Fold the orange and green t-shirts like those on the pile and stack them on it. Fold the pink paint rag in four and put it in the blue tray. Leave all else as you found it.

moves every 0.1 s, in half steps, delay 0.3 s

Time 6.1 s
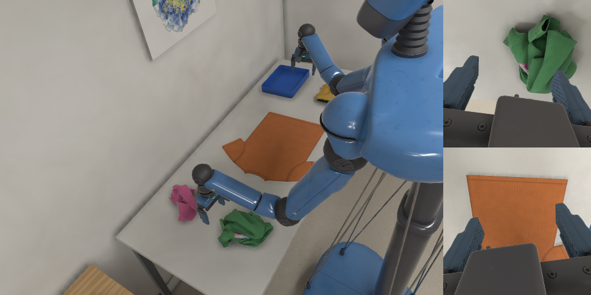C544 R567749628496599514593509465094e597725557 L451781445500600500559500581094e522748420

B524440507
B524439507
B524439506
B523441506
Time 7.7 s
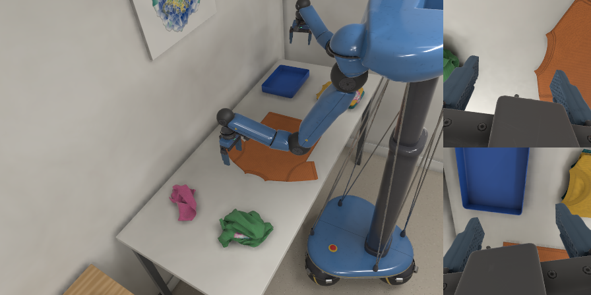C544 R575750706495599513595509470094e608725631 L470781516500600500554501584094e541748490

hold
hold
hold
hold
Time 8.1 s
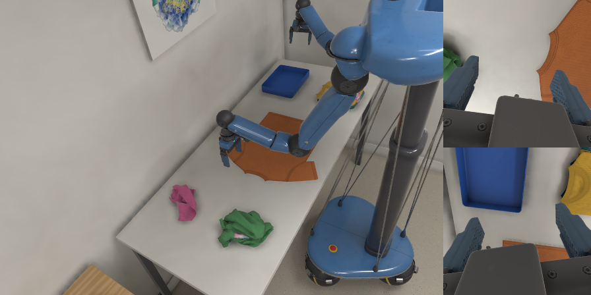C544 R575750705495599513595509471094e608725631 L469781514500600500554500584094e541748490

hold
R500500498 L500502498
R500512502e500512500 L500512500e500512500
R502528502e500528500 L500526502e500528500
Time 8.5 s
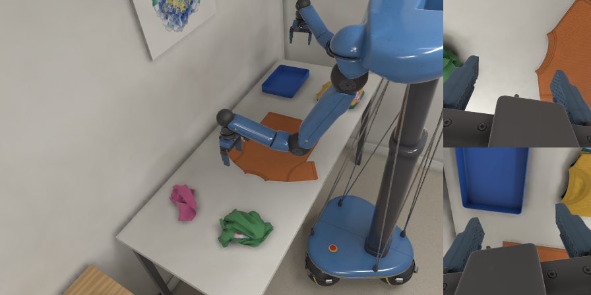C544 R575750705495599513595509470094e608725631 L469781515500600500554500584094e541748490

R500542500e500540500 L502540502e500540500
R500550500e500544498 L500548500e502542500
R500548498e500544498 L500548498e502542500
R500542498e500542498 L500544498e502542500
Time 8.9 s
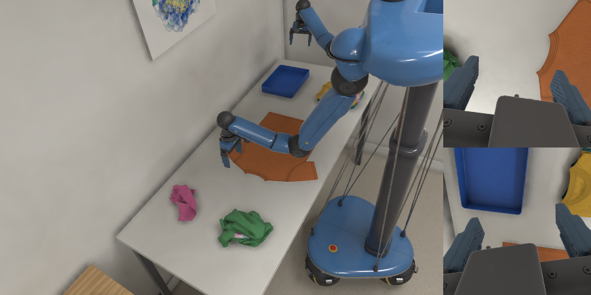C544 R575754705495599513595509470094e608730631 L469785515500600500554500584094e541753490

R500538500e500540500 L500538500e500540500
R500538500e500540500 L500538500e500540500
R500540500e500540500 L500540500e500540500
R500540500e500540500 L500540500e500540500
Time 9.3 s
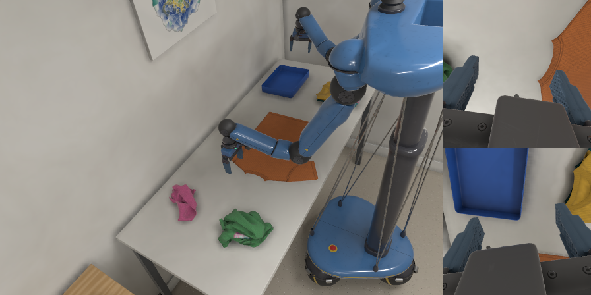C544 R575765705495599513595509470094e608740631 L469796515500600500554500584094e542762490

R500536500e500538502 L500534500e500540500
R502526500e500536504 L500526500e496538502
R502512498e500522504 Le498524502
L502502500
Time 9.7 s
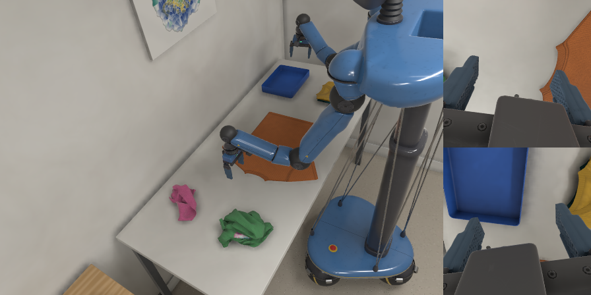C544 R575774705495599513595509470094e608749631 L469805515500600500554500584094e542771490

R500498500
hold
hold
R480516476500486498466 L496504526502500502466
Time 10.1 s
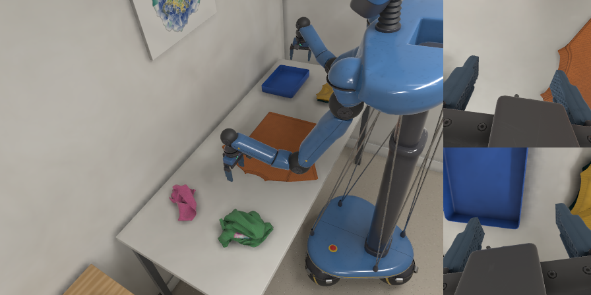C544 R575776705495599513595509470094e608752631 L469807515500600500554500584094e541774490

R457534453498472498500 L492508554504500506500
R450540442496466496500 L489510565504500506500
R450538444498466496500 L489510563506500506500
R452538444498466498500 L489510563505500508500
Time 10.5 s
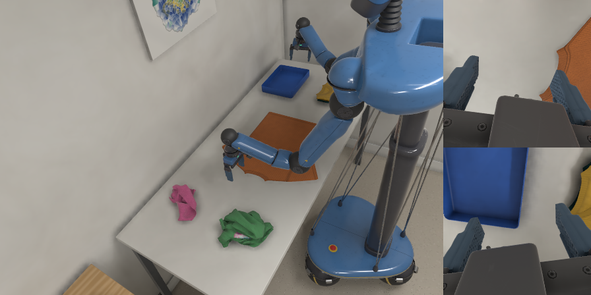C544 R572779701495599513597508478094e607754628 L469808519499600501554500584094e541774492

R454538442498466498500 L491510564505500508500
R454538442498466498500 L491508564506500506500
R452538444496468496500 L491508564506500506500
R452540444496468496500 L491510562505500508500
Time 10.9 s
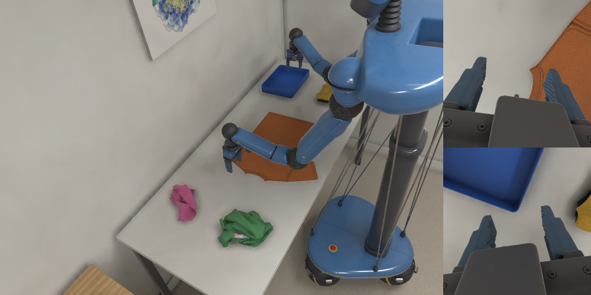C544 R561787689495599510600505504060e603760620 L466811533493600504554501584062e540772497

R452538444498466498500 L491510562505502508500
R452538444498466498500 L491508564506502506500
R452538444498466498500 L491508564506500506500
R452538444498468498500 L489508563506500506500
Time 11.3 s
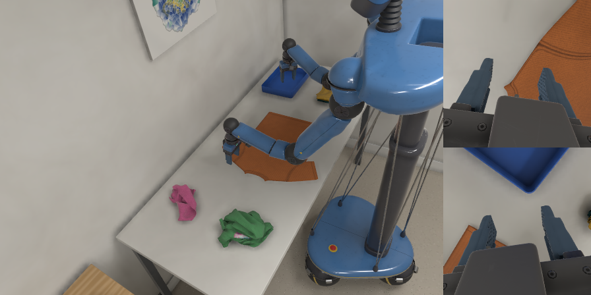C544 R550796676495600506596503529060e600763613 L465813547488599507554500584060e539770503

R452538444498468498500 L491510562506500506500
R454538444496466496500 L491508562505500508500
R454538444496466496500 L491508562503500508500
R452536444498468498500 L489508563504500506500
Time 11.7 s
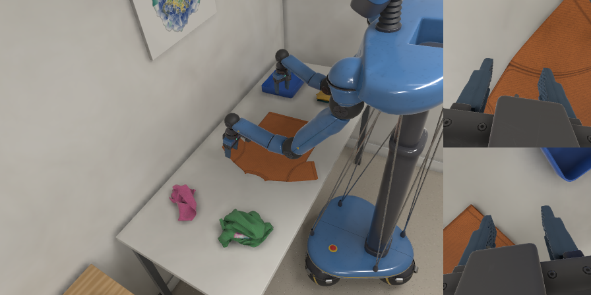C544 R539805664496600504585501552060e597765607 L462815562483598511554500584060e536766509

R452536444498468498500 L491508564506500506500
R454536444498466498500 L491508562505500508500
R458534449498468498500 L492508558506500506500
R474522468498482498500 L495504536504500504500
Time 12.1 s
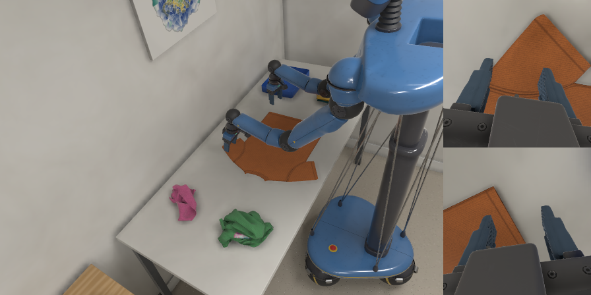C544 R529814652499600501569500572060e592764602 L460817576478597514554500584060e534761517

hold
R500498500500500502500
hold
hold
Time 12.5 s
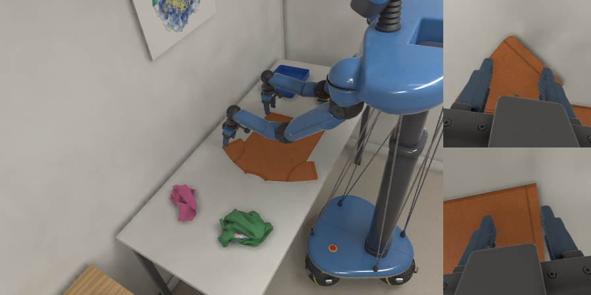C544 R521820643501600500555500584060e588763600 L459819586474595516554500584060e532757521

hold
hold
R500498500
hold
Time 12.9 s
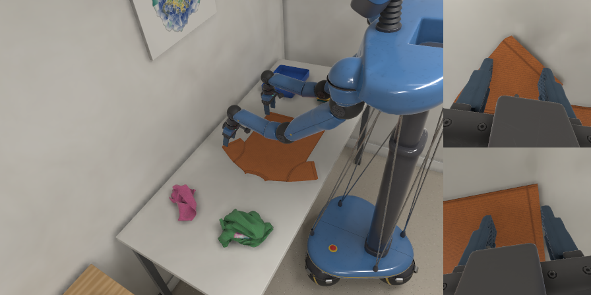C544 R521819643500600500555500584060e589763600 L459818586474595517554500584060e533758521

hold
hold
R494516502 L496516504
R488534503 L491534509
R486542501 L489540509
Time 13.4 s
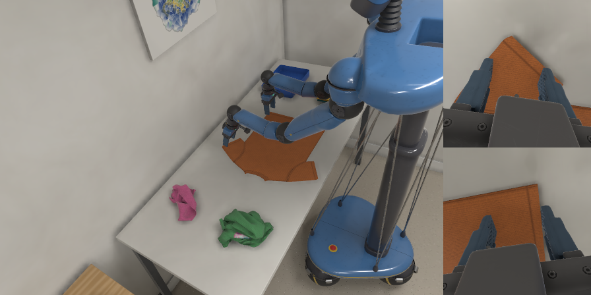C544 R521819643500600500555500584060e589763600 L459818585474595517554500584060e533758521

R488538501 L489538509
R492524501 L494526506
R498512500 L500512500
R502510498 L502508498
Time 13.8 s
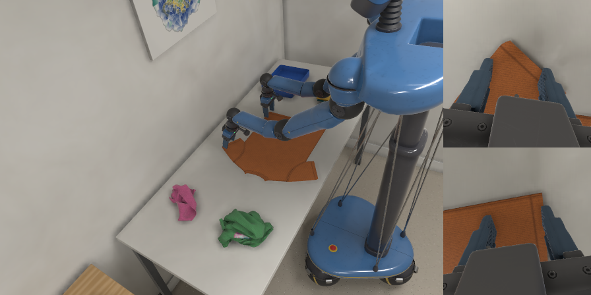C544 R519827643500600500555500584060e586760601 L457826587474595517554500584060e529752524

R502510498 L502510498
hold
hold
R498506496498500500490 L502508498498500498490
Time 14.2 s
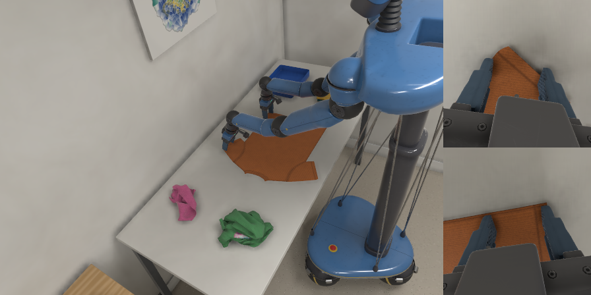C544 R518829644500600500555500584060e585760601 L457828588474595517554500584060e528751525

R497504492498500500490 L502506498498500498490
R495504492500500500490 L502506498500500500490
R495504492
R495504490
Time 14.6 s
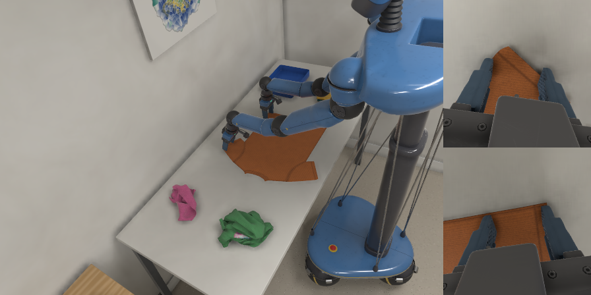C544 R518829643500600500555500584060e585760601 L457828588474595517554500584060e528751525

R495504490 L500506500498500498490
R495504490 L500506500498500498490
R493506491 L500506498500500500490
R495504492498500500490 L500506498500500500490
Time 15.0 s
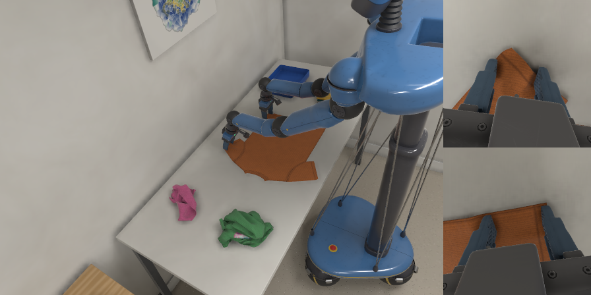C544 R517829641500600501555500584060e585760600 L457828588474595517554500584045e528751525

R495504490498500500490 L500506498500500500490
R496506494500500500490 L500506500500500500490
L502506498500500500490
R500504498498500500490 L502506498498500500490
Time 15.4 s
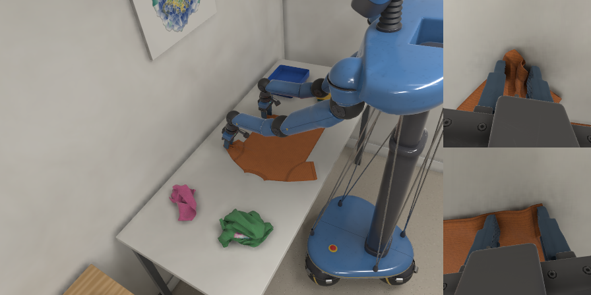C544 R516829640500600500555500584050e584760599 L457828588474595517554500584024e528751525

R500504500498500500490 L500506500498500498494
R500504500500500500490 L500506500500500498495
R500504500500500500490
R500504500500500500490
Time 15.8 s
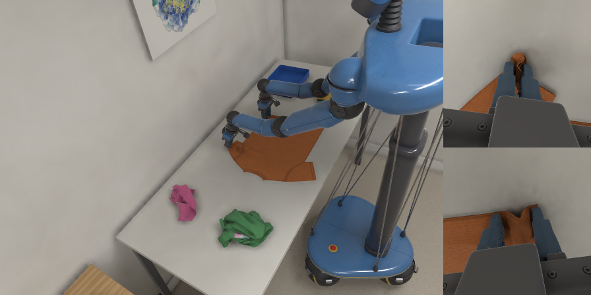C544 R515829639500600500555500584032e584759599 L457828588474595517554500584006e528751525

R500504502500500500490
R500504502500500500491 L500506498498500500490
R500504500500500500494
R500504500500500500495
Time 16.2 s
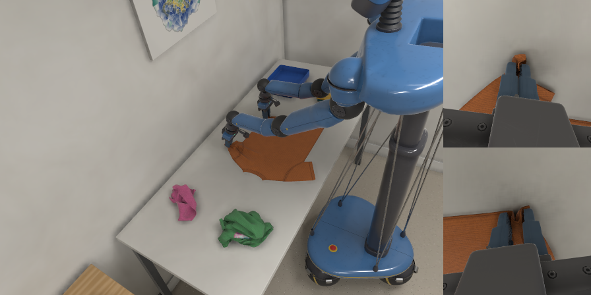C544 R515829639500600500554500584012e584760599 L457828588474595517554499584006e528751525

hold
hold
R502494500500500502500 L506484496500502500500
R504482498502500504490 L511464493502500502500
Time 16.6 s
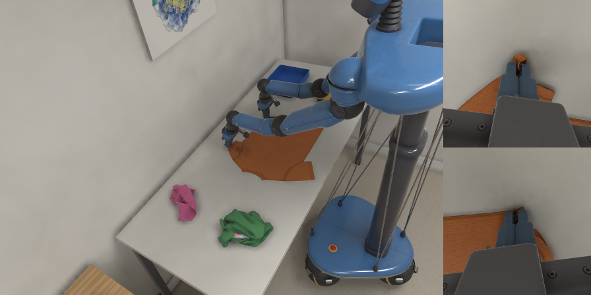C544 R515829639500600500554500584005e584760599 L457828588474595517554500584005e528751525

R506478496504500504500 L517454489502500504500
R508476497504500506500 L523452486502500504500
R510478495506500506500 L525454484504500504500
R510480495505500508500 L527458482504500504500
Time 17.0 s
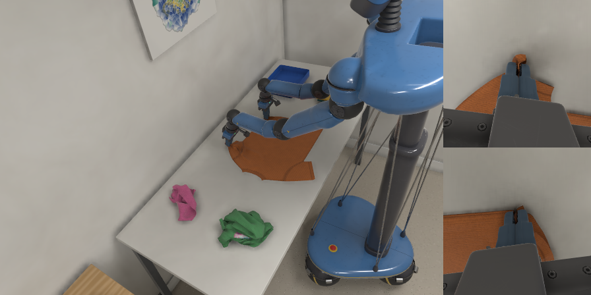C544 R515827639498600501554500584004e587763598 L458823587473595517554500584005e533758521

R511482493505500510500 L530464480502500504500
R513482493507500511500 L532466478504500504500
R513484491509500511500 L536468477504500506500
R513484491509500513500 L540470475504500506500
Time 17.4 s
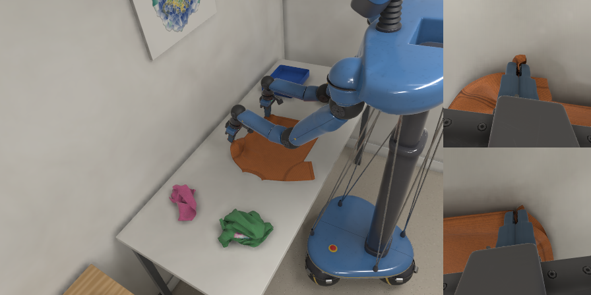C544 R518822638491600505554500584004e593768594 L464813583470593520554500584005e540766515

R515486491509500513500 L542474473504500506500
R517488491509500513500 L542480473504500506500
R515490491509500515500 L542484473506500506500
R515492491509500515500 L542488473505498508500
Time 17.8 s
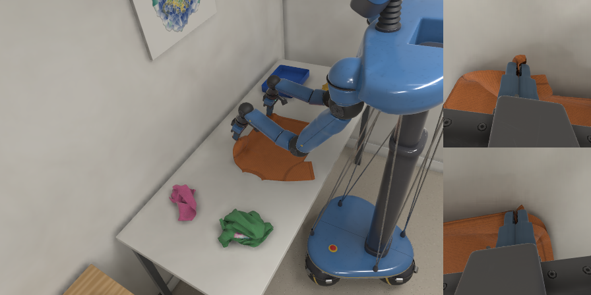C544 R520819636482598512554500584004e601773589 L472806578466591522554500584005e549773508

R515494489509500513500 L544494473503498508500
R515496489509500513500 L544498473504500506500
R515498489509500515500 L542502471506500506500
R515498491509500515500 L542506473505500508500
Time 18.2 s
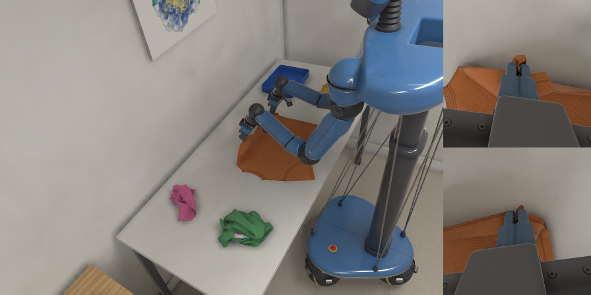C544 R524817634472594518554500584004e610778584 L482803571460588525554500584005e558778500

R515500491509500513500 L542512475504500506500
R515504491509500513500 L538516475504500506500
R513506491507500513500 L536522477504500506500
R513508493507500513500 L536524479504500506500
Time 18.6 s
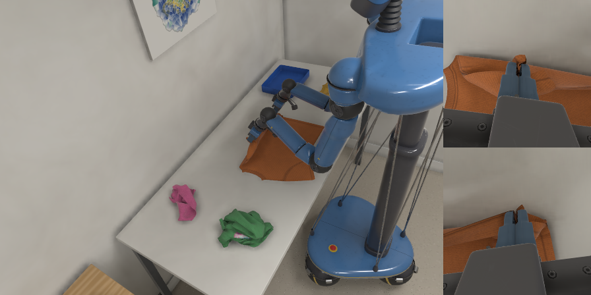C544 R527816631462589524554500584004e619781579 L492804565455585529554500584005e568782490

R513510493507500511500 L532528480504500506500
R511510493505500508500 L528532480504500504500
R508512495505500508500 L525534484504500504500
R508514497506500506500 L521536486
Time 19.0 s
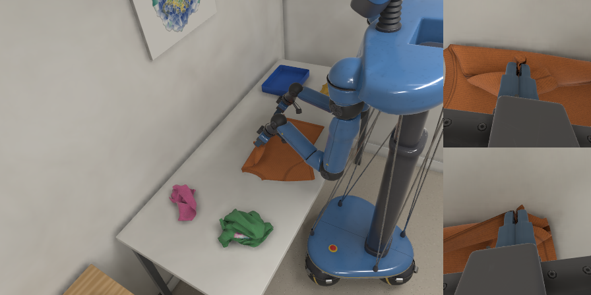C544 R530818629454584529554500584004e627783574 L499809560451582531554500584005e577783481

R508516497504500504500 L517538489502500502500
R506514496504500504500 L515536491502500502500
R504510498 L508522495
L502506498
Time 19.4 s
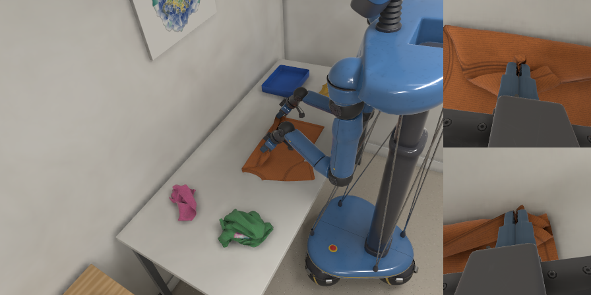C544 R532820628449580533554500584004e632783571 L505817557449580533554500584005e582783474

hold
hold
R496498504 L494492504
R491496507 L487484509
